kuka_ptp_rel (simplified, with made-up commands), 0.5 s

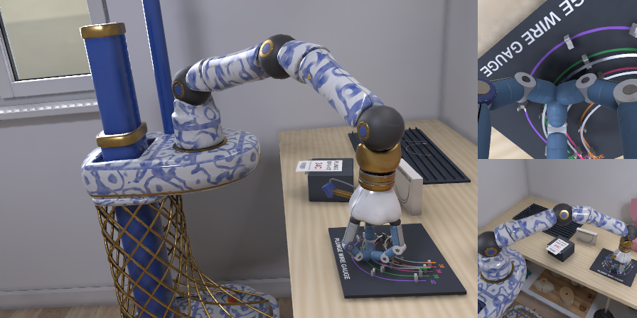R joints 37 71 -33 50 32 70 -87, 449 -478 20, -6 2 -100, 91 41 -4, 0, tips 0 -9 133, 6 4 133, -7 4 132. Torso joints 526. Base. Camera 308 -1174 480, -11 94 -33, 99 8 -10

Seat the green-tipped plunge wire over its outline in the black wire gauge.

PTP_REL {A1 0.10, A2 0.40, A3 0.13, A4 -0.17, A5 0.03, A6 -0.26, A7 0.03}
